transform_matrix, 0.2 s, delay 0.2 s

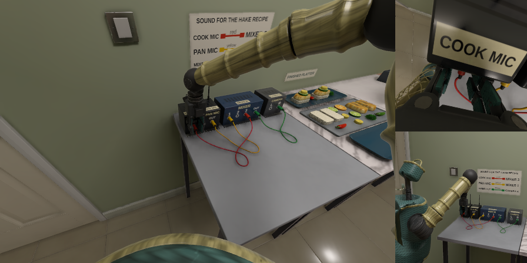R 642 222 60, -1 -1 -100, 64 -77 0, 39. Camera 130 28 504, 72 26 -65, 34 -94 0
matrix: 0.767 0.642 -0.009 0.642 0.642 -0.767 -0.012 0.222 -0.014 0.003 -1.000 0.060; gripper: 0.039

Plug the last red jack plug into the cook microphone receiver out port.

matrix: 0.766 0.643 -0.009 0.637 0.643 -0.766 -0.011 0.219 -0.014 0.003 -1.000 0.071
